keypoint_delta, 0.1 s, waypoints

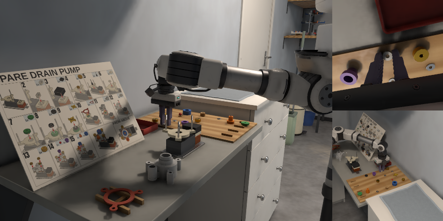R 0 343 1119, 0 100 0, -84 -1 55, 18. Base. Camera 363, 0 26 97, 100 -1 0

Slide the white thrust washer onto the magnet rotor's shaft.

R500484498493499504507499495 B500500500
